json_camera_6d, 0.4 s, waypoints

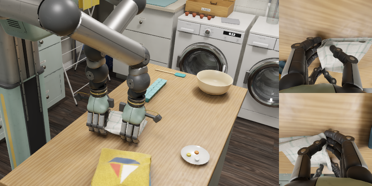R -26 160 1095, -10 86 51, -35 45 -82, 0, tips 0 -7 143, 23 6 145, 0 11 147, -23 6 145. L -140 125 1130, 0 85 53, 35 -50 79, 22, tips 0 20 145, 23 -19 147, 0 -19 147, -23 -19 146. Base. Camera 708, 6 -86 -50
{"right": {"position": [-0.026, 0.160, 1.095], "rotation": [0.932, 0.258, -0.254, -0.348, 0.447, -0.824], "gripper": 0.000, "thumb": [0.000, -0.007, 0.143], "index": [0.023, 0.006, 0.145], "middle": [0.000, 0.011, 0.147], "ring": [-0.023, 0.006, 0.145]}, "left": {"position": [-0.140, 0.125, 1.130], "rotation": [-0.937, -0.183, 0.298, 0.350, -0.501, 0.792], "gripper": 0.022, "thumb": [0.000, 0.020, 0.145], "index": [0.023, -0.019, 0.147], "middle": [0.000, -0.019, 0.147], "ring": [-0.023, -0.019, 0.146]}, "base": [0.000, 0.000, 0.000]}

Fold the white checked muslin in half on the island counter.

{"right": {"position": [-0.026, 0.160, 1.095], "rotation": [0.932, 0.258, -0.253, -0.348, 0.446, -0.825], "gripper": 0.000, "thumb": [0.000, -0.002, 0.141], "index": [0.023, 0.006, 0.145], "middle": [0.000, 0.005, 0.145], "ring": [-0.023, 0.007, 0.145]}, "left": {"position": [-0.139, 0.122, 1.134], "rotation": [-0.937, -0.181, 0.299, 0.349, -0.491, 0.798], "gripper": 0.030, "thumb": [0.000, 0.025, 0.145], "index": [0.023, -0.022, 0.147], "middle": [0.000, -0.022, 0.147], "ring": [-0.023, -0.022, 0.146]}, "base": [0.000, 0.000, 0.000]}
